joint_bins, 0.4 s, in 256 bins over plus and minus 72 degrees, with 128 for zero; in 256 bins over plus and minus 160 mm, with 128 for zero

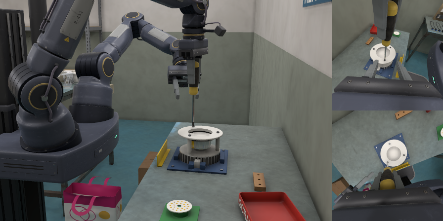R joints -44 40 -4 79 -14 74 66, 432 68 245, 2 -1 -100, -33 -94 0, 29. L joints 74 45 79 122 -17 35 -69, 404 130 183, 22 -79 -57, -96 -27 0, 52. Torso joints 505. Base. Camera 543 -1013 415, -17 95 -24, 98 18 0

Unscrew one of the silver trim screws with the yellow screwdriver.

141 128 148 129 117 129 45 0 128 128 128 128 128 128 128 121 128 128 128 128
